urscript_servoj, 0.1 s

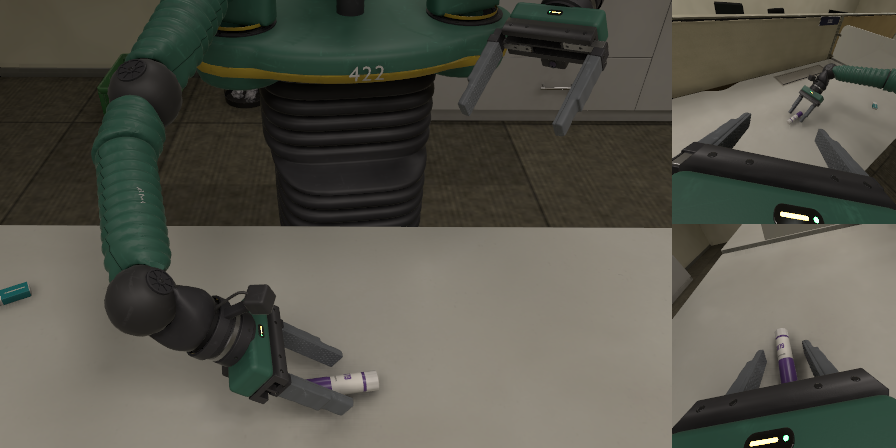R joints 31 109 92 39 127 -76 -96, 625 -106 25, -3 76 -65, 100 4 0, 62. L joints 18 7 1 141 94 47 31, 475 128 297, 61 -57 -55, -74 -67 -12, 110. Torso joints 615. Camera 1097 -167 639, -78 10 -62, 13 99 0
servoj([0.5392, 1.9061, 1.6074, 0.6787, 2.2168, -1.3230, -1.6729]) # right
rq_move(110) # right
servoj([0.3201, 0.1139, 0.0122, 2.4665, 1.6483, 0.8233, 0.5350]) # left
rq_move(0) # left
set_torso([0.615])

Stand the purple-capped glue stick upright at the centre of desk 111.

servoj([0.5323, 1.9133, 1.6058, 0.6741, 2.2138, -1.3128, -1.6756]) # right
